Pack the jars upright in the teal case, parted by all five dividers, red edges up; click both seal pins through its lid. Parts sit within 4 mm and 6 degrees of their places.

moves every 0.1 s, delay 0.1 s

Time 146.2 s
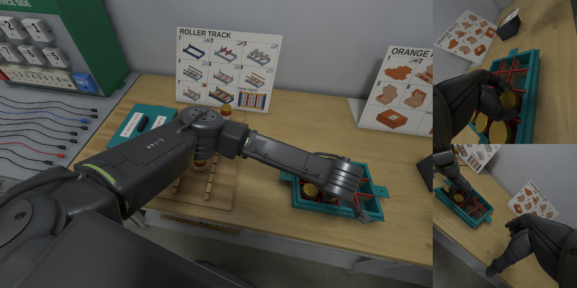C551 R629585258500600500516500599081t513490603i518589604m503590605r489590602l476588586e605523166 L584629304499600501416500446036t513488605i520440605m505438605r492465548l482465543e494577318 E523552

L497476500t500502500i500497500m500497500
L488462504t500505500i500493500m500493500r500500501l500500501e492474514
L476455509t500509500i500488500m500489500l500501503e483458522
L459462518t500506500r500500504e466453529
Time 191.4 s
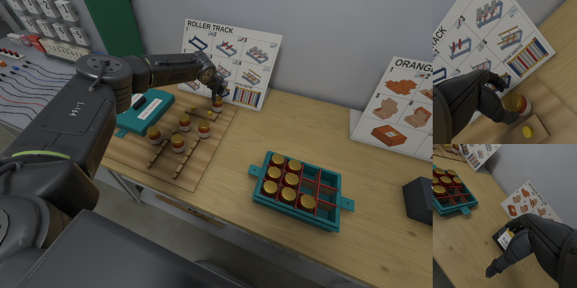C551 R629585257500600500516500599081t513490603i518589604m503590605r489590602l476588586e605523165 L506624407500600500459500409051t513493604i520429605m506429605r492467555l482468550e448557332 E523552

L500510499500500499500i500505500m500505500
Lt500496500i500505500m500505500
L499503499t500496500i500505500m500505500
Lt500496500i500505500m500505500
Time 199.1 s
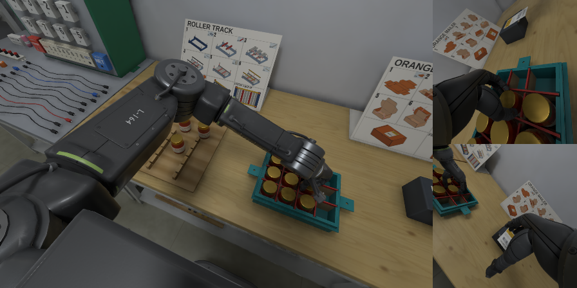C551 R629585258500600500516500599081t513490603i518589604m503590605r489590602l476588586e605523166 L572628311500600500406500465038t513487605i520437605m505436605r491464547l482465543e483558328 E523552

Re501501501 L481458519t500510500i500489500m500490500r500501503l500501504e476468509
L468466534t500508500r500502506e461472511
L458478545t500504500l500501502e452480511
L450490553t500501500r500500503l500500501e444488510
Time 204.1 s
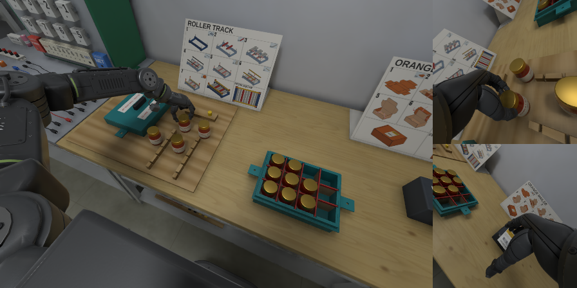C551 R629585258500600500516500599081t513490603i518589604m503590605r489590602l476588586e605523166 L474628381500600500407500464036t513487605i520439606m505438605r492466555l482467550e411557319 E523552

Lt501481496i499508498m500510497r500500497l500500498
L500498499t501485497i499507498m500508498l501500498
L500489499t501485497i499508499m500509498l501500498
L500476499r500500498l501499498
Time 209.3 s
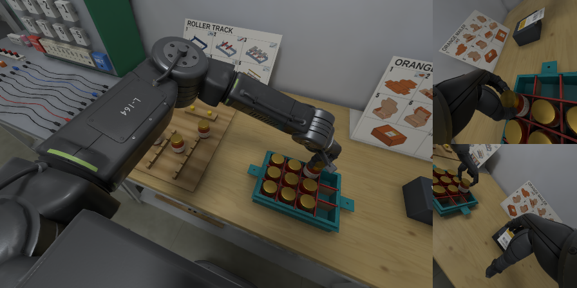C551 R629585258500600500516500599081t513490603i518589604m503590605r489590602l476588586e605523166 L577619323500600501407500464033t513486605i520440606m505439606r492464547l482465543e485548327 E523552

L499523499
L498521499
L498516500
L498512500
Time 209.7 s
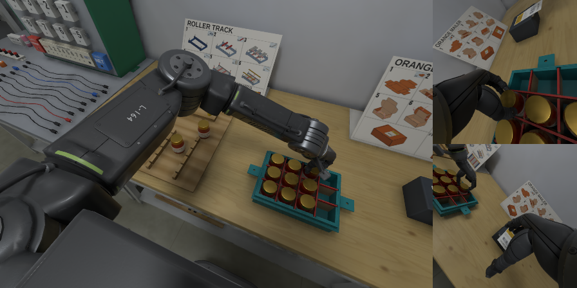C551 R629585258500600500516500599081t513490603i518589604m503590605r489590602l476588586e605523166 L577626323500600501407500464033t513486605i520440606m505439606r492464547l482465543e486553326 E523552

hold
hold
hold
hold
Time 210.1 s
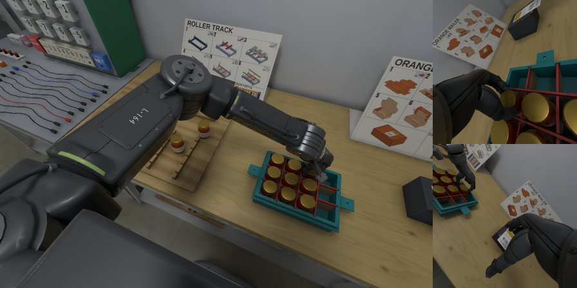C551 R629585258500600500516500599081t513490603i518589604m503590605r489590602l476588586e605523166 L577629323500600501407500464033t513486605i520440606m505439606r492464547l482465543e487556326 E523552

hold
hold
L499500499
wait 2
L500500499t501483497i499508498m500508498
L500500499500501500500t500494499i500503499m500503499
Lt500501500i500499500m500499500
L499497499t500501500i500498500
L498487499t500501500i500498500m500498500
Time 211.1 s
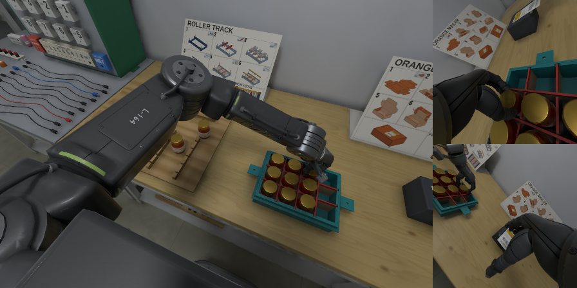C551 R629585258500600500516500599081t513490603i518589604m503590605r489590602l476588586e605523166 L578629323500600501406500465035t513487605i520439605m505439606r492464547l482465543e487556326 E523552

L496475500t500502500i500497500m500497500e497481503
L486462503t500505500i500493500m500493500r500500501l500501501
L473457508t500509500i500488500m500489500r500502503
L454465513i500489500m500489500r500501505l500502504
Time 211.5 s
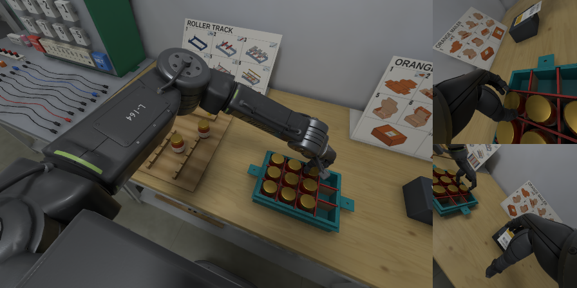C551 R629585258500600500516500599081t513490603i518589604m503590605r489590602l476588586e605523166 L577623323500600501406500465042t513490605i520436605m505435606r492464547l482465543e485551327 E523552

L439478518t500504500r500501503l500501503e442478514
L428490521r500500502
L423496522r500500502l501500504
L422499522
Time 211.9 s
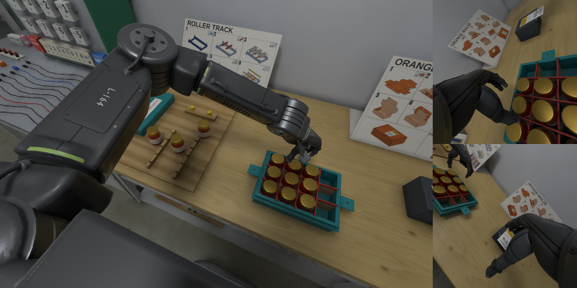C551 R629585258500600500516500599081t513490603i518589604m503590605r489590602l476588586e605523166 L562615328500600502406501465059t513497605i520425605m505425606r492466551l482467546e470544332 E523552

L421500522e425494498
L421500522r500500502e427493492
L421500523e426490486
L421500523
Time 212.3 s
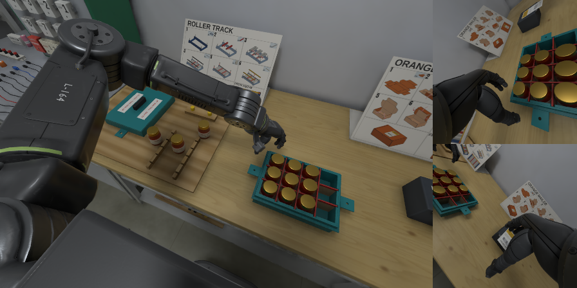C551 R629585258500600500516500599081t513490603i518589604m503590605r489590602l476588586e605523166 L539615335500600502406501465059t513496605i520425605m505424606r492466554l482467549e447543332 E523552

L421500523499499500500r500500501
L421500523e430505471
L421500523e431510466
L421500522e435517462
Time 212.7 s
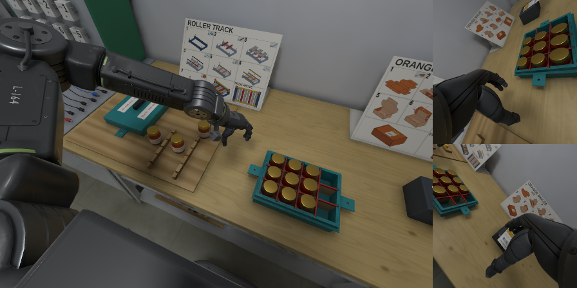C551 R629585258500600500516500599081t513490603i518589604m503590605r489590602l476588586e605523165 L516614343501600501406501465059t513496605i520425605m505424606r492466555l482467550e425541326 E523552

L421500522
L421501522
L422500523
L422500523499500501500
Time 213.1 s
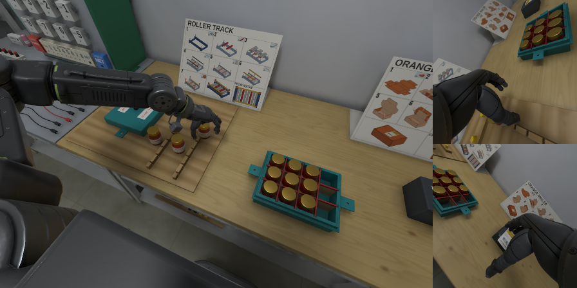C551 R629585258500600500516500599081t513490603i518589604m503590605r489590602l476588586e606523166 L492614350501600501407501464059t513496605i520425605m505424606r492466555l482467550e406546315 E523552

L422500523
L422500523
L423501522
L430506520
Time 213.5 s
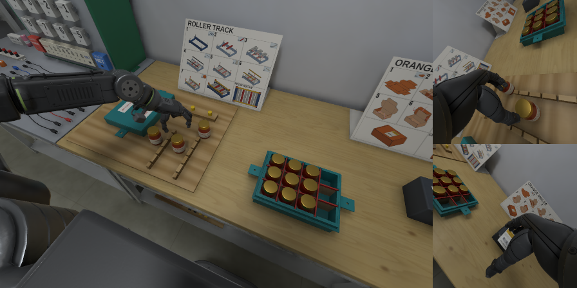C551 R629585258500600500516500599081t513490603i518589604m503590605r489590602l476588586e606523166 L469615358500600500407500464059t513496605i520425605m505424606r492466555l482467550e395550303 E523552

L440511517
L458518512
L475520507
L488516502
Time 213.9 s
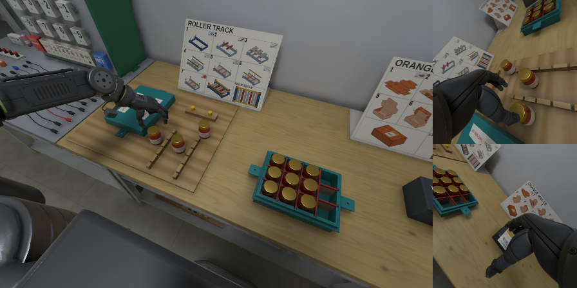C551 R629585258500600500516500599081t513490603i518589604m503590605r489590602l476588586e606523166 L450617364501600500407500464059t513496605i520425605m505424606r492466555l482467550e391552298 E523552

L495509500
hold
hold
hold
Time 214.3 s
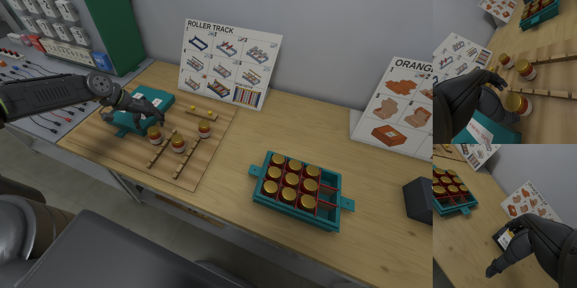C551 R629585258500600500516500599081t513490603i518589604m503590605r489590602l476588586e606523166 L447621365500600500407500464059t513496605i520425605m505424606r492466555l482467550e391552298 E523552

hold
hold
L501499499
hold
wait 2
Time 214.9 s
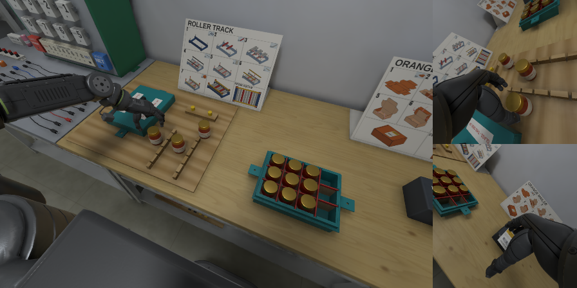C551 R629585258500600500516500599081t513490603i518589604m503590605r489590602l476588586e606523166 L447621365500600500407500464059t513496605i520425605m505424606r492466555l482467550e391552298 E523552

L501503499t500498500i500503500m500502500
L501508499t500496500i500505500m500505500
L501512499
L500514499t500496500i500505500m500505500
L500513499t500496500i500505500m500505500
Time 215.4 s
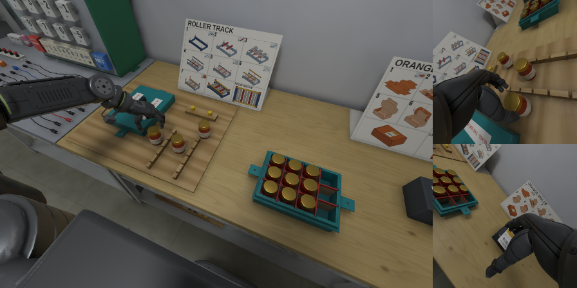C551 R629585258500600500516500599081t513490603i518589604m503590605r489590602l476588586e606523166 L448624365500600500407500464052t513493605i520429605m505429606r492466555l482467550e392552299 E523552

L500511499t500496500i500505500m500505500
Lt500496500i500505500m500506500
Lt500496500i500505500m500506500
Lt499496500i500505500m500506500
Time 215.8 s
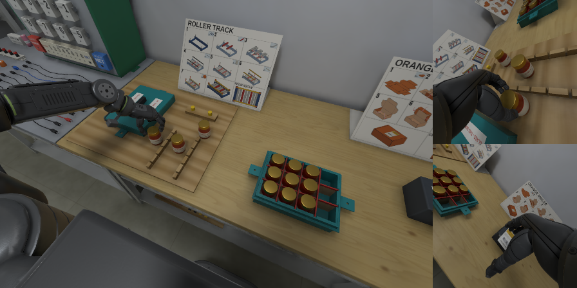C551 R629585258500600500516500599081t513490603i518589604m503590605r489590602l476588586e606523166 L448627365500600500407500464041t513489605i520435605m505435606r492466555l482467550e393553300 E523552

Lt499496500i500505500m500506500
Lt499500500i500506500m500501499
Lt500495499i499502499m500503498
Lt501486498i499505499m500506498r500500498l500500499
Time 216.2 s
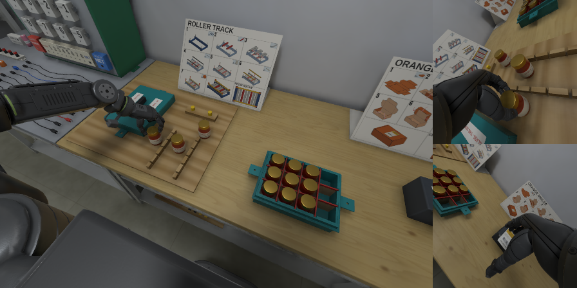C551 R629585258500600500516500599081t513490603i518589604m503590605r489590602l476588586e606523166 L448627365500600500407500464037t512488605i521440606m505438606r492466555l482467550e393553300 E523552

L500498499t502479496i499506498m500509497l500500498
L500488499t502484497i499506499m500507498r500500497
L500474499t502484497i499507499m500509498l500500498
L500456499i499508499r499500498l500500498
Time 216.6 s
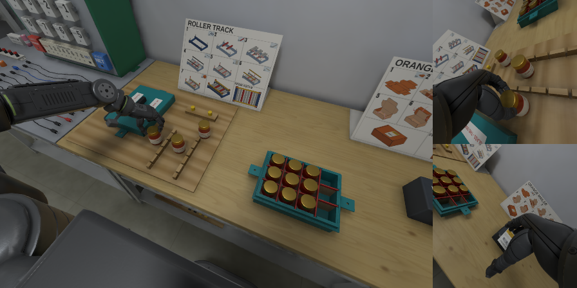C551 R629585258500600500516500599081t513490603i518589604m503590605r489590602l476588586e606523166 L448626365500600500407500464034t513486604i520439605m505439605r492466553l482467548e393553300 E523552

L504443498t501484497r499500498
L519442493t500482496i499509498m499510497r500500498l501500498
L536450488t501480495i499510497m499511496r500500498
L554467482t501478495i499511497m499512496r500500498l500499498
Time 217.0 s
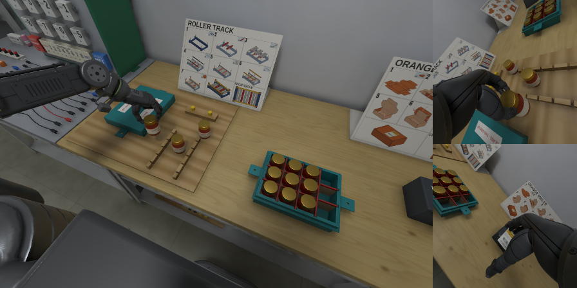C551 R629585258500600500516500599081t513490603i518589604m503590605r489590602l476588586e606523166 L450611364500600500407500464034t513486604i520440606m505439606r492466551l482467546e391552297 E523552

Re500500499 L566482479r500500498l500500498e512490519
L573492476r500499498l500500498e518488526
L574496475i498510498l500499499e524485531
L574498473
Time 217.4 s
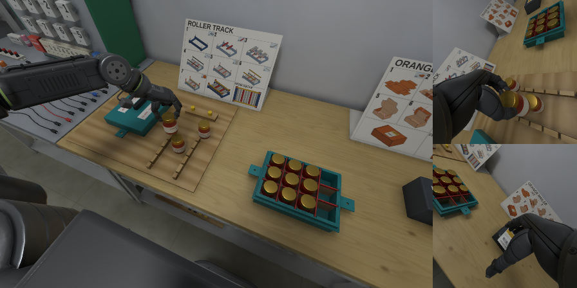C551 R629585258500600500516500599081t513490603i518589604m503590605r489590602l476588586e606523166 L470605358499600500407499464033t513486605i521440605m504439605r492466548l482466544e393549301 E523552

L574499472
L575499471
L575499469t500478495m501511497r500499499l500500499
L574499468e551486539
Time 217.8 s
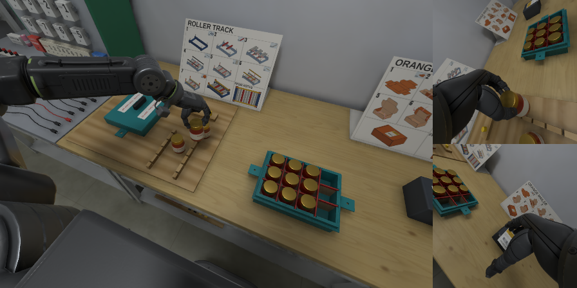C551 R629585258500600500516500599081t513490603i518589604m503590605r489590602l476588586e606523166 L492604350499600500407499464033t513486605i520440605m504439605r492465548l482465543e403545311 E523552

L573499467e555487537
L572499465e560490535
L572499464e563493532
L571499462e567495528
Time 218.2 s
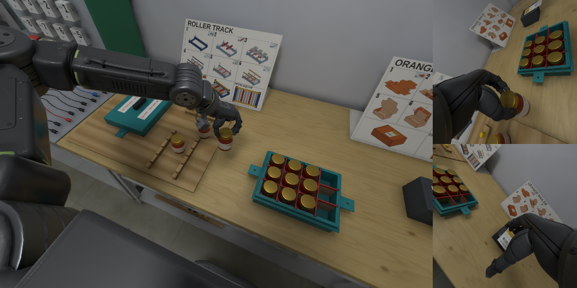C551 R629585258500600500516500599081t513490603i518589604m503590605r489590602l476588586e605523166 L514605340499600500407499464033t512486604i520440605m505439606r492464547l482465542e418541323 E523552

L570499460e570498524
L568499458e572500519
L567499456e574502514
L565499454e573503509
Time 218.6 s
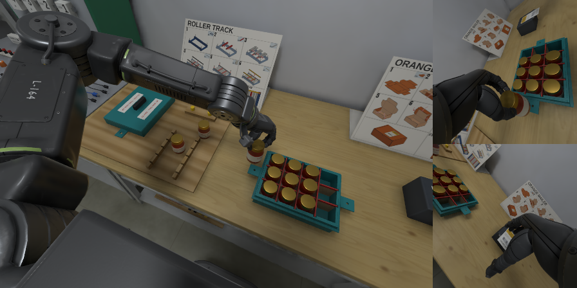C551 R629585258500600500516500599081t513490603i518589604m503590605r489590602l476588586e605523165 L535605328499600500407499464033t512486604i520440605m506439606r492464547l482465542e439539330 E523552

L563499452t503478495r499499500e575504503
L561499450e576505497
L561499449e575505492
L560499448e575506486
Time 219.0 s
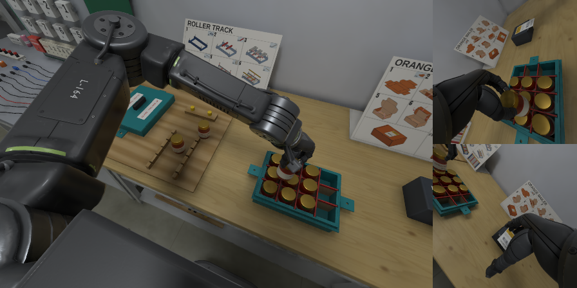C551 R629585258500600500516500599081t513490603i518589604m503590605r489590602l476588586e605523165 L554605314499600500407499464033t513486605i520440605m505439606r491464547l482465542e462540332 E523552

L559500449e573508481
L553506453e565511479
L545512460e555514479
L530518473e538515484
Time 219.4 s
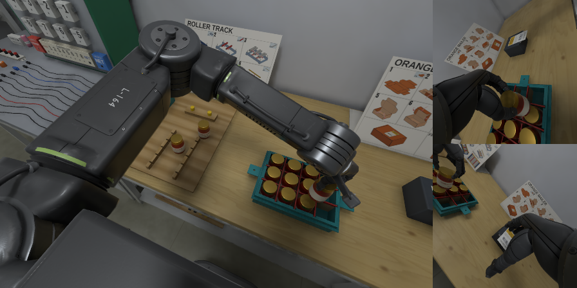C551 R629585258500600500516500599081t513490603i518589604m503590605r489590602l476588586e605523166 L572606299499600500407499464033t513486605i520440605m505439606r491464547l482465542e484542327 E523552

L517520484
L507515493
L502509497
hold
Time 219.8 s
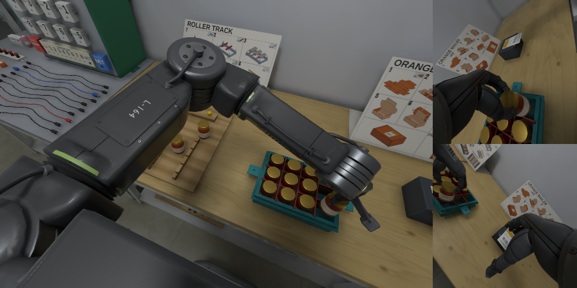C551 R629586258500600500516500599081t513490603i518589604m503590605r489590602l476588586e605523166 L578612293499600500407500464033t513486605i520440605m505439606r491464547l482465542e493547323 E523552

hold
hold
L498499500
hold
hold
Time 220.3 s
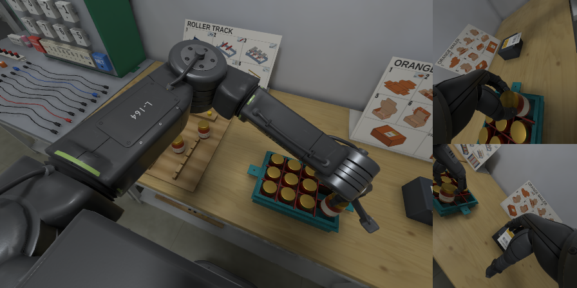C551 R629586258500600500516500599081t513490603i518589604m503590605r489590602l476588586e605523166 L579612293500600500407500464033t513486605i520440605m505439606r491464547l482465542e494548323 E523552

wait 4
L498499500
hold
hold
L499504499501500500500
L501509499502500500500e504513499
L501513499e504518498
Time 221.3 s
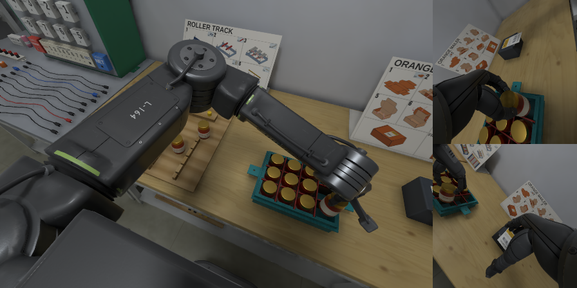C551 R629586258500600500516500599081t513490603i518589604m503590605r489590602l476588586e605523166 L578612293500600500407500464033t513486605i520440605m505439606r491464547l482465542e494548323 E523552

L500515499e503522498
L499517499501500500500e501521499
L499519499e499526499
L499523499e498532498
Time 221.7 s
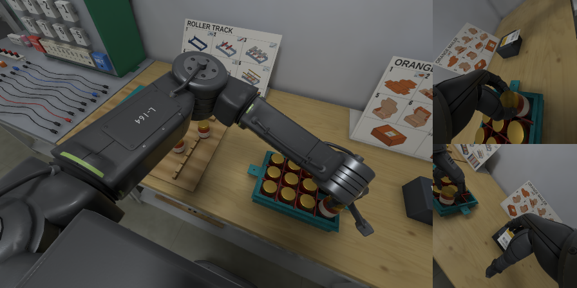C551 R629585258500600500516500599081t513490603i518589604m503590605r489590602l476588586e605523166 L579617293499600502407500464033t513486605i520440605m505439606r491464547l482465542e494553323 E523552

L499524499
L498523500t500478494m499511496
L498521500
L498516499
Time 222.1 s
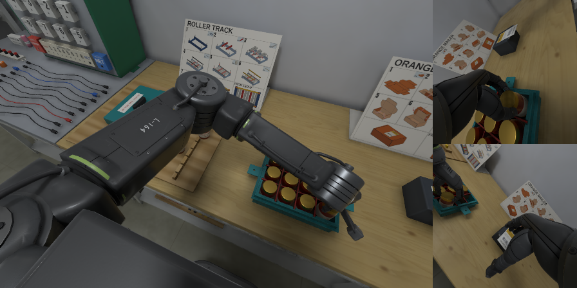C551 R629585258500600500516500599081t513490603i518589604m503590605r489590602l476588586e605523166 L579624293499600502407500464033t513486604i520440605m505439606r491464547l482465542e494562322 E523552

L499512499
L499507499
hold
hold
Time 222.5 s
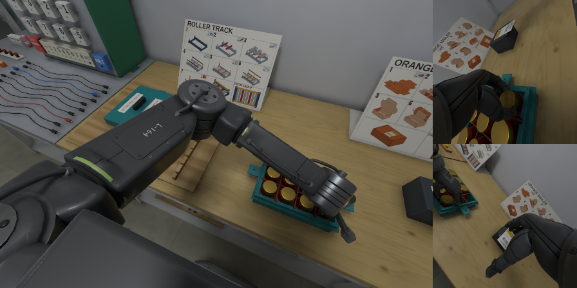C551 R629585258500600500516500599081t513490603i518589604m503590605r489590602l476588586e605523166 L579629293499600502407500464033t512485604i520440605m504439606r491464547l482465542e494565321 E523552

hold
L499500500500499500500t501489499i500505499m500506499
Lt500499500i500501500m500501500
Lt500501500i500499500m500499500
L499498499t500501500i500498500m500498500
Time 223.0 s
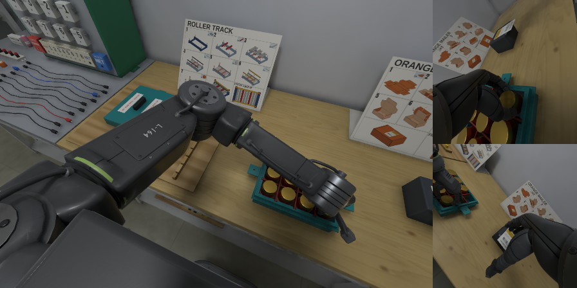C551 R629585258500600500516500599081t513490603i518589604m503590605r489590602l476588586e605523166 L579629293499600502407500464035t512487604i520440605m504439606r491464547l482465542e494565321 E523552

L498488499t500501500i500497500m500497500
L497476501t500502500i500497500m500497500
L492463509t500507500i500490500m500491500r500502502l501501502e491476509
L485457520t500509500i500487500m500489500r500501502l500501504e481470514
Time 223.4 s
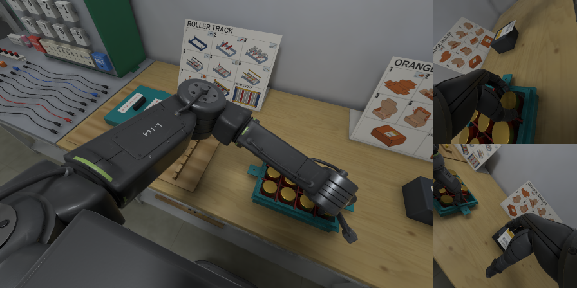C551 R629585258500600500516500599081t513490603i518589604m503590605r489590602l476588586e605523166 L579627293499600502407500464040t512489604i520437606m504436606r491464547l482465542e493564322 E523552

L475465535t500507500r500502506l500501503e467472519
L466477548t501503500r500500504l500501505
L459489557i500499500m501498499r500500502
L454495561r500500502
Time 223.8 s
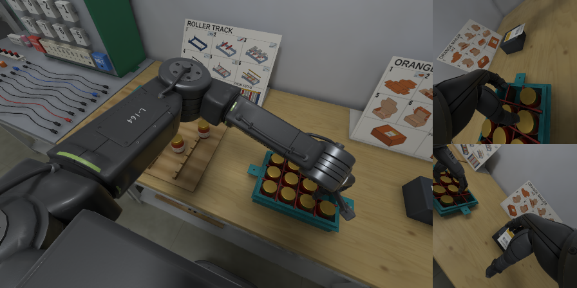C551 R629585258500600500516500599081t513490603i518589604m503590605r489590602l476588586e605523166 L573615302500600502407500464059t512497604i520425606m504426606r491466552l481467546e485556327 E523552

L452498561e440493514
L450499560499500500500l501500501e442491510
L449500559r500500502e442490507
Re501500501 L448499558
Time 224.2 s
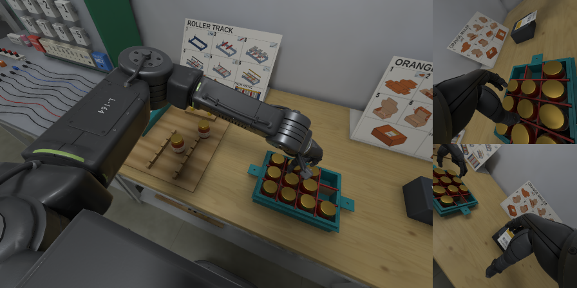C551 R629585258500600500516500599081t513490603i518589604m503590605r489590602l476588586e605523165 L560615320500600502407500464059t513497604i520425606m505425605r491466554l482467549e467553332 E523552

L446499556
L444499554
L441500552
L439500550
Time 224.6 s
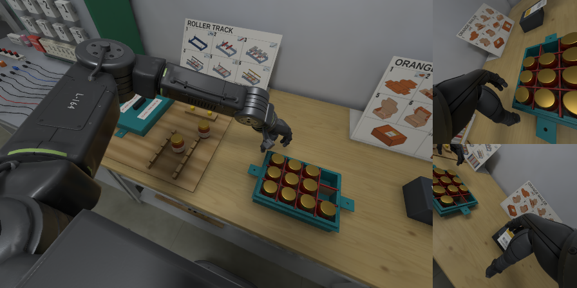C551 R629585258500600500516500599081t513490603i518589604m503590605r489590602l476588586e605523165 L545614338500600501407500464059t513497604i520425606m505425605r491466555l482467550e450550333 E523552

L437499546500500500500
L435499543
Re501500501 L433499540e452498484
L431499538e456500482
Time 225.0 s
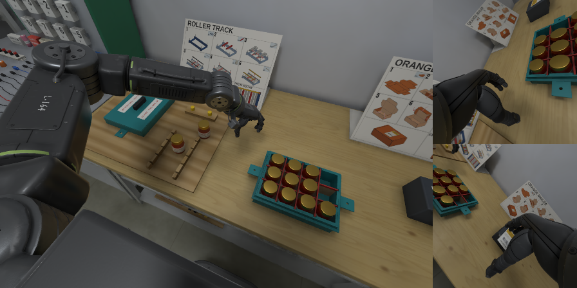C551 R629585258500600500516500599081t513490603i518589604m503590605r489590602l476588586e605523165 L527615353500600501407500464059t513497604i520425606m505425605r491466555l482467550e434550330 E523552

L430499536e458502482
L431500534e462504481
L438506530e469506483
L447513526
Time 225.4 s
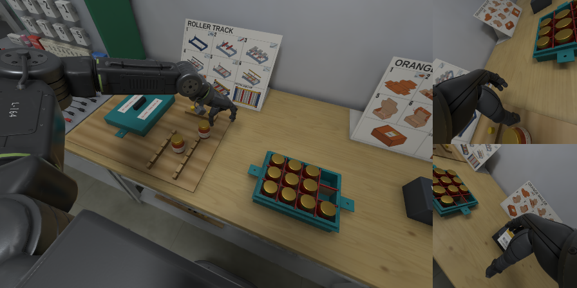C551 R629585258500600500516500599081t513490603i518589604m503590605r489590602l476588586e605523166 L506615365500600501407500464059t513497604i520425606m505425605r491466555l482467550e420551325 E523552

L463518518
L478519511500500500500
L490515504
L496509501
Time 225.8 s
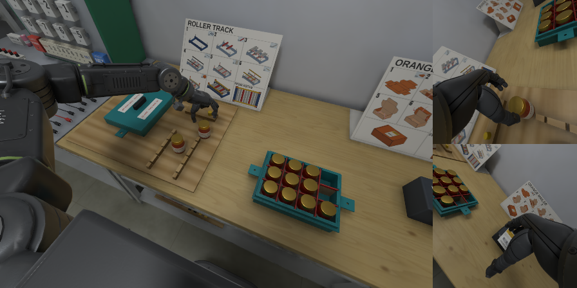C551 R629585258500600500516500599081t513490603i518589604m503590605r489590602l476588586e606523166 L493619372500600500407500464059t513497604i520425606m505425605r491466555l482467550e415553321 E523552

hold
hold
hold
hold
hold
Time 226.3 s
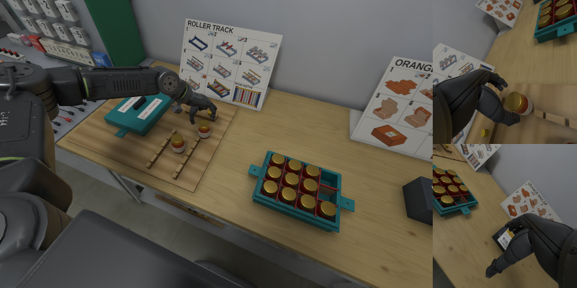C551 R629585258500600500516500599081t513490603i518589604m503590605r489590602l476588586e605523165 L492621372500600500407500464059t513497604i520425606m505425605r491466555l482467550e415554321 E523552

L500499499
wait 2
L501504498t500495500i500504500m500505500
L501508498
L501513498t500495500m500505500
L500514499t500495500i500504500m500505500
L500514499t500495500i500504500m500505500
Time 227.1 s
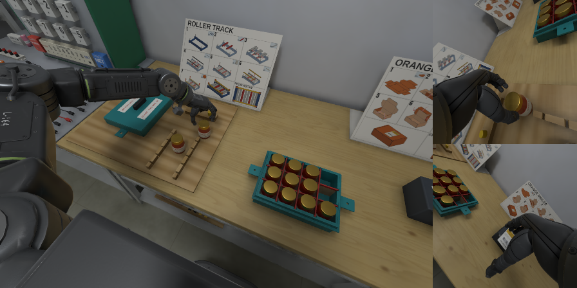C551 R629585258500600500516500599081t513490603i518589604m503590605r489590602l476588586e605523166 L493623372500600500407500464051t513492604i520429606m505429605r491466555l482467550e416555322 E523552

L500511500i500504500m500505500
Lt499496500i500505500m500505500
Lt499496500i500505500m500505500
Lt500496500i500505500m500505500
